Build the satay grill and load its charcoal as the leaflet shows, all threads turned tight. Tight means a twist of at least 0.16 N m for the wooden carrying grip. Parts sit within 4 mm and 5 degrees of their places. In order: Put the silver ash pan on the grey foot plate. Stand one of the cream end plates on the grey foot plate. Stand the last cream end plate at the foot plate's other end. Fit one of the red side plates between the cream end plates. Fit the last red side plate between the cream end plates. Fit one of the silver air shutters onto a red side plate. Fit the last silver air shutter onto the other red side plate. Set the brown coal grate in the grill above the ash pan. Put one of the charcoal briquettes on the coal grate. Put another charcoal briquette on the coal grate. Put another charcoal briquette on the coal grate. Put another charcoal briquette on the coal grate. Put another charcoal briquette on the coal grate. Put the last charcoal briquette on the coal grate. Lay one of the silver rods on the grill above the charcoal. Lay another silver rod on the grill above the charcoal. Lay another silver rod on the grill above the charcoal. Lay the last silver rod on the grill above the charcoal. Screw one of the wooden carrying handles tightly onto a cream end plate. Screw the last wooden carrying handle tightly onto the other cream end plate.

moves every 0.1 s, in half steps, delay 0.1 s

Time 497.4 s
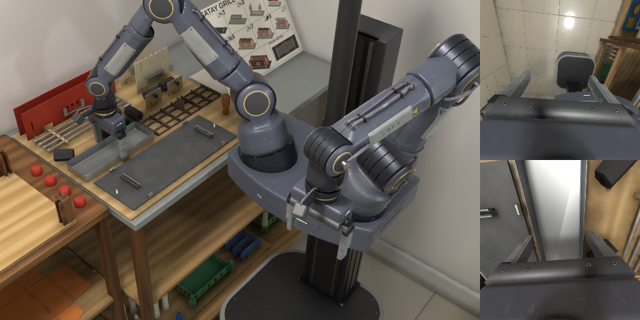C540 R409786605500600500424500564099e456665602 L540726463500600500423500564110e604648504

hold
hold
R503498501498500501460
R503498501498500501460
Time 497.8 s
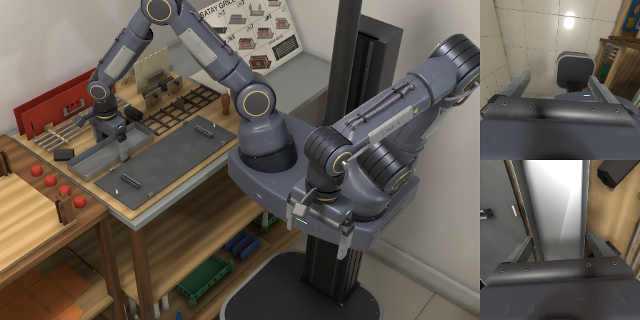C540 R409787605500600500423500564099e455665602 L541726463500600500423500564110e604648504

R501498502501500502460
R500498500501500502460
R500498500500500500490
R502498499500500500490
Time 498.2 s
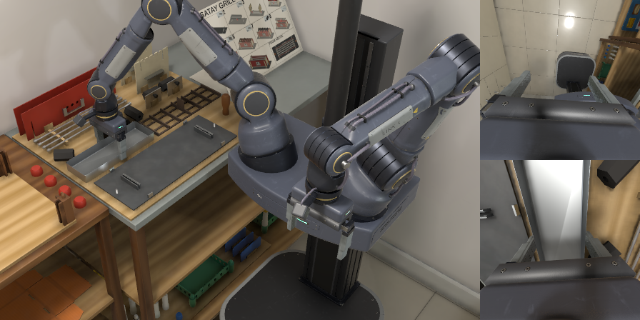C540 R409787605500600500423500564087e455665602 L541726463500600500423500564110e604648504

R503498501500500500490
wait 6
R503496501
hold
R503496501
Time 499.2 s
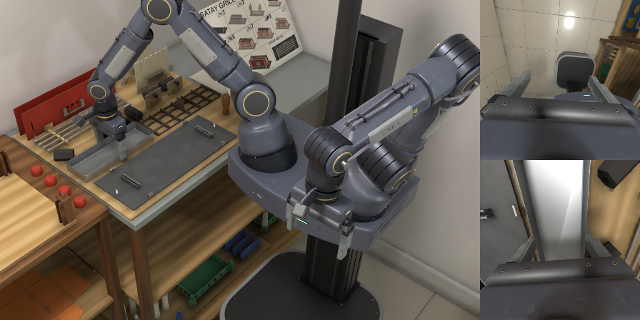C540 R409787605500600500423500564087e456665602 L540726463500600500423500564110e604648504

R503496501
hold
R503492501
R503472501
R506450499
R521438498
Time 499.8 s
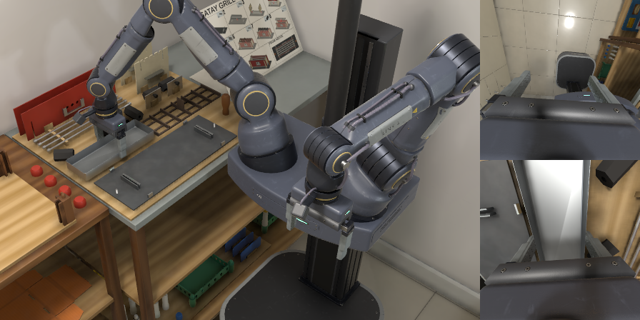C540 R409782606500600500423500564087e459662603 L540726463500600500423500564110e604648504

R540442495
R570458491
R593476488
R610492486
